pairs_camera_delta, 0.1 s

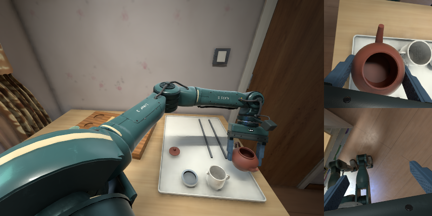R 456 210 -60, 0 88 48, 65 37 -67, 110. L 289 181 432, -11 99 0, -97 -11 20, 80. Base. Head 50 29. Camera 1270, 0 -88 -48

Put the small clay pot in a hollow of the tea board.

R: position x=+0 y=+0 z=+0 | L: position x=-20 y=-30 z=-4 rotation rx=-0.5 ry=-6.0 rz=-3.0 grip=-10 | base forward=+0 left=+0 turn_left=+0.0 | head pan=+0.1 tilt=+0.0
